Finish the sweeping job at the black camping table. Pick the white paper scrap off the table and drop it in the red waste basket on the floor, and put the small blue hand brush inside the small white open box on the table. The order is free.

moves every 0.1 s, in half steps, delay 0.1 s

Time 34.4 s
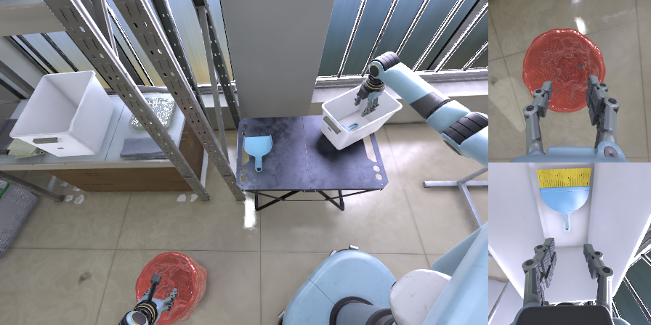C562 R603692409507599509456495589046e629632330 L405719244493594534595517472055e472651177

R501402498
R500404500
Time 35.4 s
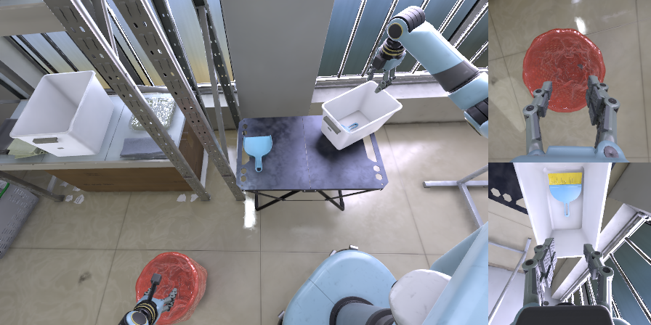C562 R603661409507599508456496590046e637620336 L405719244493594534595517472055e472651177

R500498500
hold
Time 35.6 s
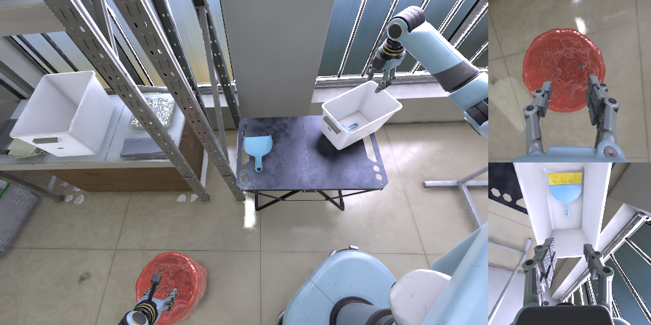C562 R603661409507599508456496590046e637620336 L405719244493594534595517472055e472651177

hold
hold
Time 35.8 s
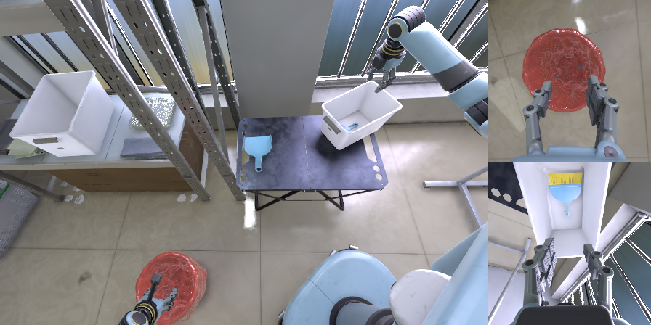C562 R603660409507599508456496590046e637620336 L405719244493594534595517472055e472651177

hold
hold
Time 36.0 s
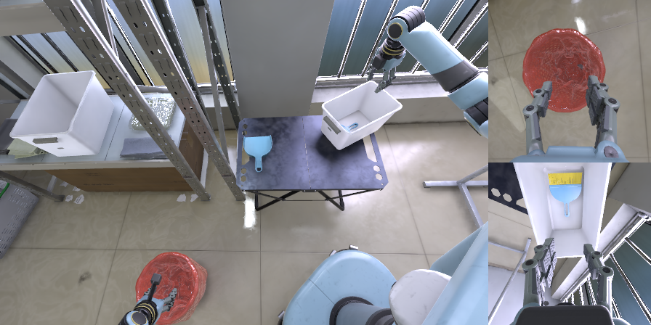C562 R603660409507599508456496590046e637620336 L405719244493594534595517472055e472651177

done
